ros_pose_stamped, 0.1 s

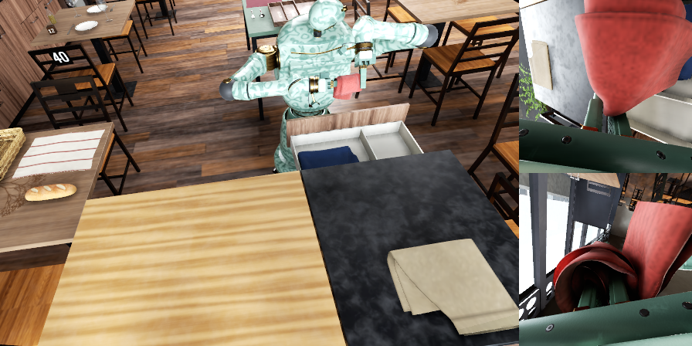R 513 49 1073, 18 98 3, -87 17 -45, 11. L 531 99 1065, 57 -8 -82, -80 17 -57, 9. Base. Camera 1580 -350 1780, -68 0 -74, 10 99 -9
right_pose: {position: {x: 0.5132, y: 0.0489, z: 1.0726}, orientation: {x: -0.558, y: 0.414, z: 0.320, w: 0.644}}
right_gripper: {position: 0.0105}
left_pose: {position: {x: 0.5308, y: 0.0988, z: 1.0646}, orientation: {x: -0.607, y: 0.736, z: -0.220, w: 0.204}}
left_gripper: {position: 0.0087}
base: {forward: 0.0000, left: 0.0000, turn_left: 0.000}

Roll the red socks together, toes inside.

right_pose: {position: {x: 0.5117, y: 0.0437, z: 1.0720}, orientation: {x: -0.558, y: 0.414, z: 0.320, w: 0.644}}
left_pose: {position: {x: 0.5312, y: 0.0997, z: 1.0649}, orientation: {x: -0.607, y: 0.735, z: -0.221, w: 0.205}}
left_gripper: {position: 0.0084}
